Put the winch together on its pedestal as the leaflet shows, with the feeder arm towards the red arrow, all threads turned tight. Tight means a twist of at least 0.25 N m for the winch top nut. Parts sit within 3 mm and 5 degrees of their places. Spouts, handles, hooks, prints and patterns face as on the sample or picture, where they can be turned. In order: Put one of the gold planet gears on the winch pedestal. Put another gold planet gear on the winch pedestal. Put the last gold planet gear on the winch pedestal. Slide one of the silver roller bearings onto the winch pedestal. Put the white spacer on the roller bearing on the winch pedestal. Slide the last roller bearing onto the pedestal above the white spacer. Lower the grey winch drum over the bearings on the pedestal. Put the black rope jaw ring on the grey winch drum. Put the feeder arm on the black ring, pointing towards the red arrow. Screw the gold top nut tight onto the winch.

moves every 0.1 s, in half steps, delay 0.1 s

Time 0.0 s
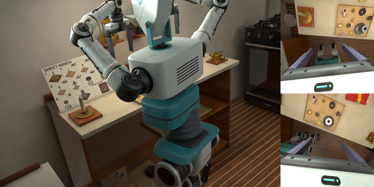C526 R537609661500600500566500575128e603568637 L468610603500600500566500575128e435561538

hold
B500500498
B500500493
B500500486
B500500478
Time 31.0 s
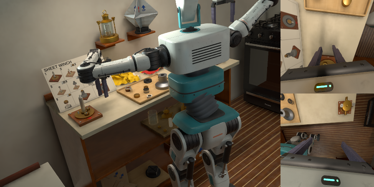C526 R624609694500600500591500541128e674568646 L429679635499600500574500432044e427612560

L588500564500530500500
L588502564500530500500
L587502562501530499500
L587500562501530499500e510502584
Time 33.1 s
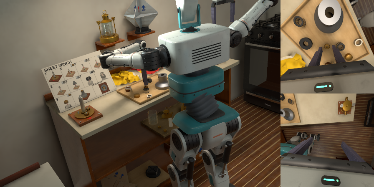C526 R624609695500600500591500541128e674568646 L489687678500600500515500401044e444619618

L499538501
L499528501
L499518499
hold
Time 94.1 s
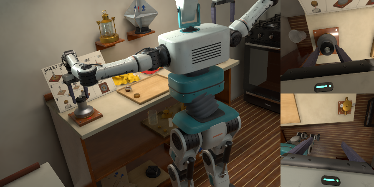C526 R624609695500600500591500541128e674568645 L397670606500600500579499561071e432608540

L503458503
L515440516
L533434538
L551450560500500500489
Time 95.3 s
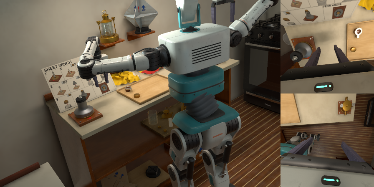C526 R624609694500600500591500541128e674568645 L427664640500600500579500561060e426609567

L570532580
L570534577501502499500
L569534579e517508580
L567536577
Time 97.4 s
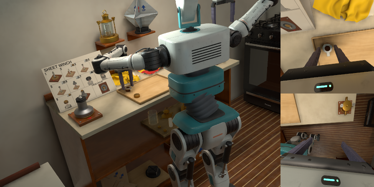C526 R624609695500600500591500541128e674568645 L459691676500600500580499560060e436620605

hold
hold
L500498500500502500460
L500498500500502500460
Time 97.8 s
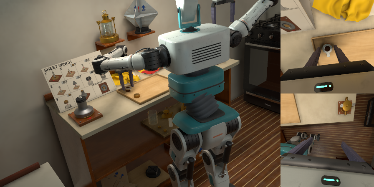C526 R624609695500600500591500541128e674568645 L459692676500600500580500560060e436620605

L500500500500500500460
hold
L500500500500500500460
L500500500500500500490
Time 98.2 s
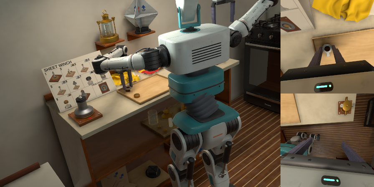C526 R624609695500600500591500541128e674568645 L459691676500600500581500559043e436620605

L500496500500500500490
L499474499500500500490
L493448493
L479430476e483462474
L462424455
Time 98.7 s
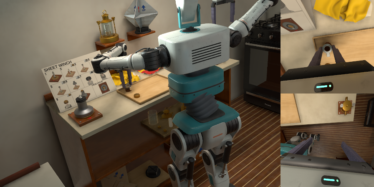C526 R624609695500600500591500541128e674568645 L458686676500600501581500559043e435618604

L446436437
L436452428
L431464424
L430468423
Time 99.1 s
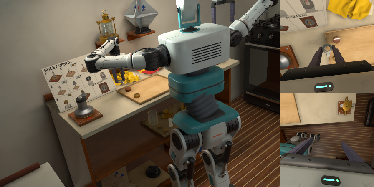C526 R624609695500600500591500541128e674568645 L447672663500600501581499559043e429612590

L430470423
L430472423
L430472423
L431472421
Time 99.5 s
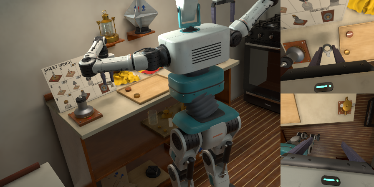C526 R624609695500600500591500541128e675568645 L430665644501600501581499559043e426609567

L431472421
L430472423
L430472423499500501500
L430472423
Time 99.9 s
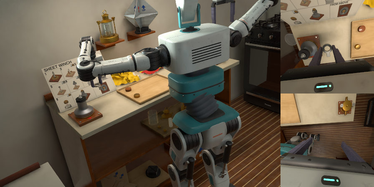C526 R624609694500600500591500541128e675568645 L414659627501600501581499559043e428608553

L431476424
L436484428
L448504442
L463524458
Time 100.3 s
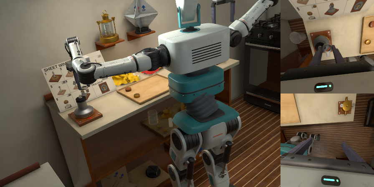C526 R624609694500600500591500541128e674568645 L400654611500600501581499559043e430608544

L479524478
L493514493
L500506500
hold
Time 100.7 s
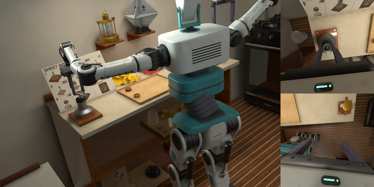C526 R624609694500600500591500541128e674568645 L396658607500600500581500559043e431608542

hold
hold
L501512501
L503526500
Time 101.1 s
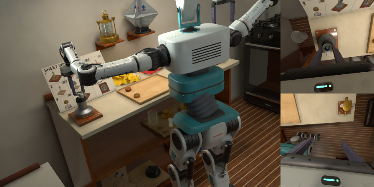C526 R624609695500600500591500541128e674568645 L396659607500600500581500559043e431608542

L503528497
L501520499500502500500
L500516500
L500512500
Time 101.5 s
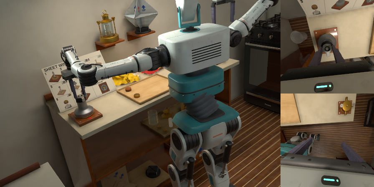C526 R624609694500600500591500541128e674568645 L397665607500600500581500558043e432608541

L500506500
L500502500
hold
hold
L500502500500500500513
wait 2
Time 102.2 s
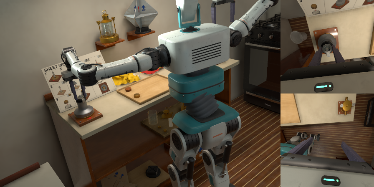C526 R624609694500600500591500541128e674568645 L397666607500600500581500558043e432608541

hold
hold
hold
L501486501
L503464503
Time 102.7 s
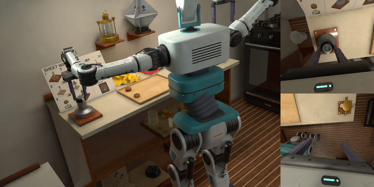C526 R624609694500600500591500541128e674568645 L397666607500600500581500558056e432608541

L522450512500496500500
L551454527499488499500
L574474540499480499500
L583500546500472500500
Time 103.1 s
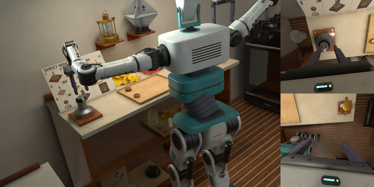C526 R624609694500600500591500541128e674568645 L404656611500600500577500563056e431608544

L587522547500468500500
L589530548500468500500
L587532547500468497500
Re499500501 L586532548500466497500e490500537
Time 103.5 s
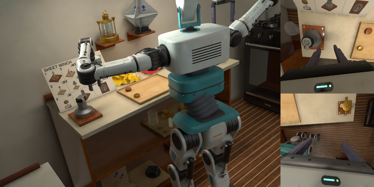C526 R624609694500600500591500541128e674568645 L423661621499600500561501579056e429609549

L586534548501466499500e489498544
L586532548501468499500
L589534545501468499500
L587532547500466500500
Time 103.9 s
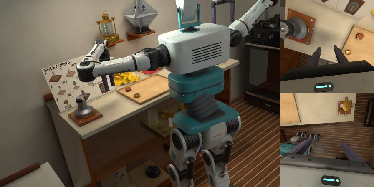C526 R624609694500600500591500541128e674568646 L440667630500600499542501591056e427609557

L587532547500466500500
L586532548501466499500
L583534546501468499500e504508576
L577536543501470499500e509510576
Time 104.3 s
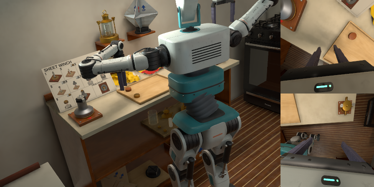C526 R624609695500600500591500541128e674568645 L461675642500600499515501599056e427612578

L563542535501476499500
L544550523501484499500
L526542513
L512524505
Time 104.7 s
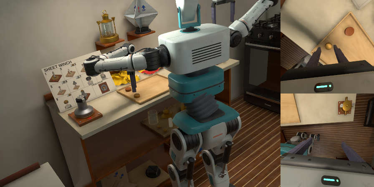C526 R624609695500600500591500541128e674568645 L474685648500600499500501600056e429617589

L501512501
hold
hold
hold
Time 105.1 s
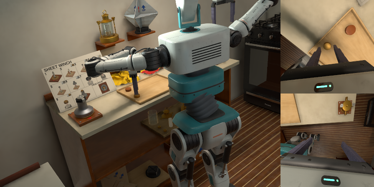C526 R624609694500600500591500541128e674568645 L474687649500600500500500600056e429617589

L500518500
L499536499
L499538499
L499528501
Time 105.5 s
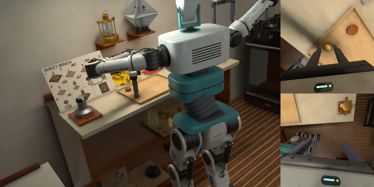C526 R624609695500600500591500541128e674568645 L474692648500600500500500600056e429619588

L500516500
hold
hold
hold
L500500500500500500460
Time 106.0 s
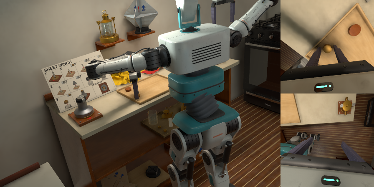C526 R624609694500600500591500541128e674568645 L474695649500600500500500600056e430621588

L500500500500500500460
L500500500500500500460
L500500500500500500460
L500500500500500500490
L500500500500500500490
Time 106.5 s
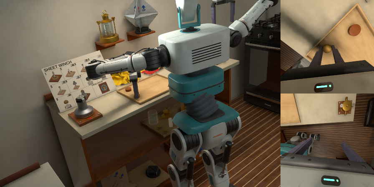C526 R624609694500600500591500541128e674568645 L474695649500600500500500600039e430621588

L499486501500500500490
L497462500
L488436495500496500500
L472416486500492500500
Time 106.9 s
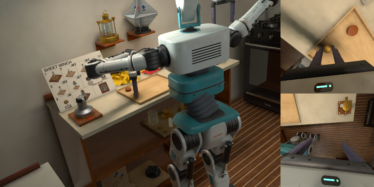C526 R624609695500600500591500541128e674568645 L473690648500600500499500600038e429619588

L453416474500484500500
L436428463500474500500e488464435
L423442457497468500500e491472427
L416456453497466500500e495480422
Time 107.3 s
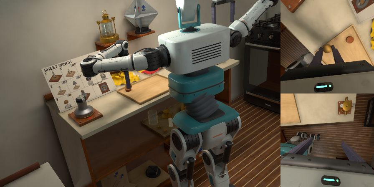C526 R624609694500600500591500541128e674568646 L460671641500600500481500598038e426611574

L411466452499464501500
L410470451500464500500
L410470451500464500500
L410472451499464501500
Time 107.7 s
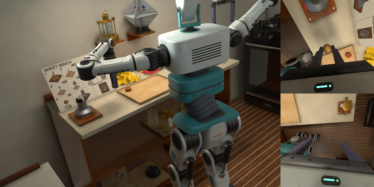C526 R624609695500600500591500541128e675568645 L442665631501600500458500591038e427609560

L410472451499466501500
L408472452500466503500
L408472452500464503500
L410470451499464501500
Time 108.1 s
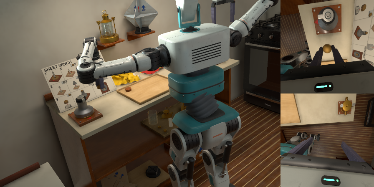C526 R624609694500600500591500541128e675568646 L422659621500600500436500576038e429608548

L411474452499466501500
L413478453499466501500
L423494457499472501500
L440516468500484503500
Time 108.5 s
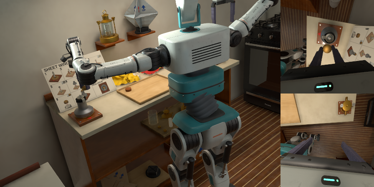C526 R624609694500600500591500541128e675568645 L401654609501600500417501555038e431607543

L464526481500492503500
L485518492
L497508500
hold
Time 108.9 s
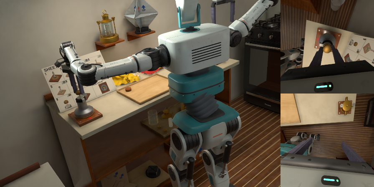C526 R624609694500600500591500541128e675568645 L396658606500600500415500552038e431608542

hold
L500500500
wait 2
L501506501
L501512501
L500512500
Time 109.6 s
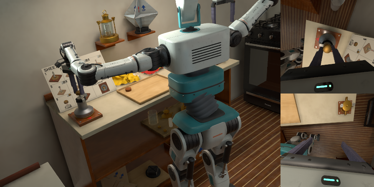C526 R624609695500600500591500541128e674568645 L397660607500600500415500552038e431608542

L501508499
L501508499
L500508500
hold
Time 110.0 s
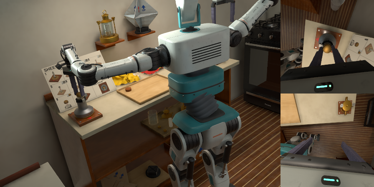C526 R624609695500600500591500541128e674568645 L397661607499600500415499553038e432608541

hold
L503504500500544497500
L503504500499590499500
L501504499500606500500
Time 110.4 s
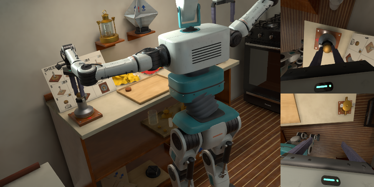C526 R624609694500600500591500541128e674568645 L396662607500600500429500570038e432608541

L501504499499606499500
L501504499499606499500
L500502500499608499500
L500502500499608499500
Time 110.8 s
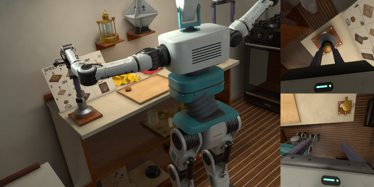C526 R624609694500600500591500541128e675568645 L397662607500600500490500599038e432608541

L500502500500608500500
L500502500500606500500
L501504501500606500500
L501504501500606500500
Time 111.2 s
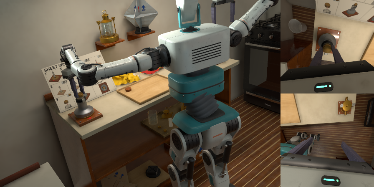C526 R624609694500600500591500541128e675568645 L397662607500600500565500576038e432608541

L501504501500606500500
L501504501500606500500
L501502501500606500500
L501502501500606500500
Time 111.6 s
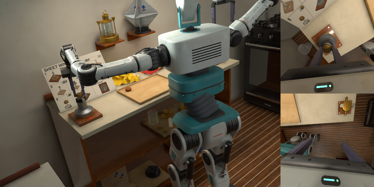C526 R624609694500600500591500541128e674568645 L396662607500600500600500506038e432608541

L501502501500606500500
L501502501500606500500
L501502501500606500500
L501502501500606500500
